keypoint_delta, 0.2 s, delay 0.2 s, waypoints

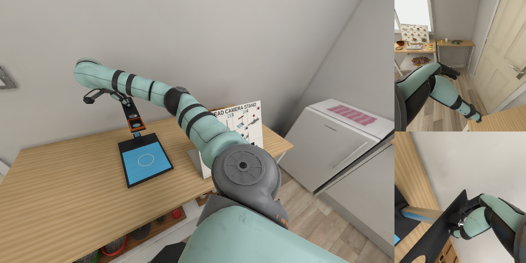R -300 313 553, 48 85 23, -52 7 85, 25, tips 13 20 105, 17 58 105, 3 58 106. L -492 115 -152, -35 65 67, 82 -13 56, 81, tips 13 10 103, 18 -89 104, 3 -89 105. Base. Head -60 37. Camera 566, 5 64 77, 100 -8 0

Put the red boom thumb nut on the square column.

R534456527487515465473513507t500487500i500513500m500512500 L500500500499500500500500500 B500500500
